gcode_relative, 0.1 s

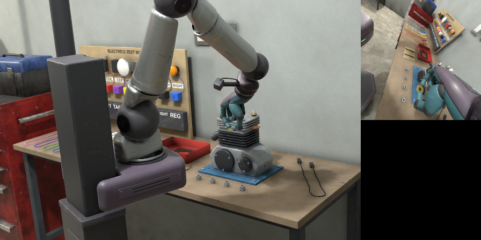R 380 15 1005, 0 0 -100, 12 99 0, 9, tips 18 30 107, 18 62 109, 7 44 65, -10 42 58, -22 41 52. Base. Camera -523 -1169 1451, 50 82 -26, 84 -54 -7

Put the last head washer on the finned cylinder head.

G91 G1 X14.5 Y10.8 Z2.8 A-0.2 B0.0 C-7.9 S0.0
